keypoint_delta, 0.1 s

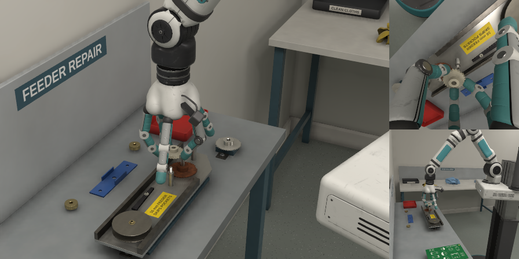R -30 614 987, 0 100 0, -88 0 47, 32, tips 0 -24 146, 100 -33 140, 15 19 146, -14 19 147, -94 -30 143. Base. Camera 725, 1 50 87, 100 -2 0

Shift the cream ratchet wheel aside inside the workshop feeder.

R496513491487500507513500492t500508496i501500499m496495497r504494497l500500500 B500500500
